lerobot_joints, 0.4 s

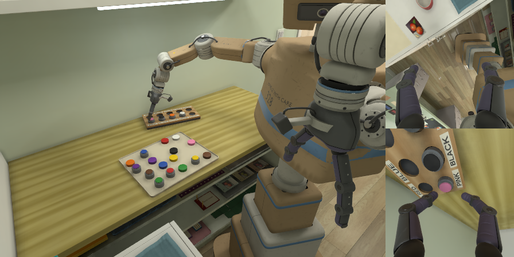R joints 95 53 -118 60 -50 7 23, 514 -547 70, 34 -7 -94, 19 98 0, 48, tips 0 -32 146, 0 32 147. L joints 11 147 22 131 -59 60 -113, 224 341 370, 0 0 -100, 0 -100 0, 126, tips 0 75 146, 0 -74 147. Torso joints 546. Base. Camera 465 595 661, -13 -84 -52, -98 17 -3
{"right_j1.pos": 94.5, "right_j2.pos": 53.4, "right_j3.pos": -118.0, "right_j4.pos": 59.8, "right_j5.pos": -50.1, "right_j6.pos": 6.6, "right_j7.pos": 23.1, "right_grip.pos": 38, "right_thumb_x.pos": 0.0, "right_thumb_y.pos": -32.5, "right_thumb_z.pos": 145.8, "right_index_x.pos": 0.0, "right_index_y.pos": 31.8, "right_index_z.pos": 146.6, "left_j1.pos": 11.2, "left_j2.pos": 146.6, "left_j3.pos": 22.5, "left_j4.pos": 131.5, "left_j5.pos": -58.5, "left_j6.pos": 59.7, "left_j7.pos": -113.4, "left_grip.pos": 100, "left_thumb_x.pos": 0.0, "left_thumb_y.pos": 74.6, "left_thumb_z.pos": 146.0, "left_index_x.pos": 0.0, "left_index_y.pos": -74.1, "left_index_z.pos": 146.5, "t1.pos": 545.7, "forward.pos": 0.0, "left.pos": 0.0, "turn_left.pos": 0.0}

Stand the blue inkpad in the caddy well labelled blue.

{"right_j1.pos": 98.5, "right_j2.pos": 47.9, "right_j3.pos": -115.3, "right_j4.pos": 72.5, "right_j5.pos": -57.9, "right_j6.pos": -2.4, "right_j7.pos": 41.6, "right_grip.pos": 38, "right_thumb_x.pos": 0.0, "right_thumb_y.pos": -32.7, "right_thumb_z.pos": 145.8, "right_index_x.pos": 0.0, "right_index_y.pos": 32.2, "right_index_z.pos": 146.7, "left_j1.pos": 11.2, "left_j2.pos": 146.6, "left_j3.pos": 22.5, "left_j4.pos": 131.4, "left_j5.pos": -58.6, "left_j6.pos": 59.7, "left_j7.pos": -113.4, "left_grip.pos": 100, "left_thumb_x.pos": 0.0, "left_thumb_y.pos": 74.6, "left_thumb_z.pos": 146.0, "left_index_x.pos": 0.0, "left_index_y.pos": -74.1, "left_index_z.pos": 146.5, "t1.pos": 545.6, "forward.pos": 0.0, "left.pos": 0.0, "turn_left.pos": 0.0}
